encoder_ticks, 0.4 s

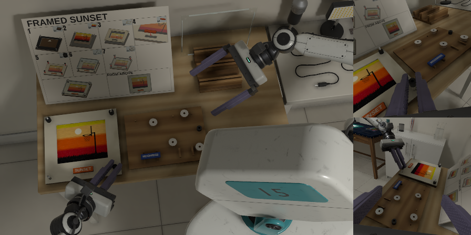R joints 53 76 -69 109 141 -45 102, 437 -168 978, 20 88 -44, 98 -22 0, 128. L joints 39 70 -70 112 -69 22 -56, 449 155 858, 39 -74 -55, -89 -46 0, 15. Torso joints 377. Base. Camera 41 234 2131, 31 -23 -92, -61 -80 0
2655,2914,1268,3293,3647,1539,3208,128,2496,2842,1248,3318,1264,2294,1408,15,377,0,0,2048

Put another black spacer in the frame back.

2655,2913,1268,3292,3647,1538,3208,128,2480,2830,1250,3302,1273,2289,1384,13,377,0,0,2048
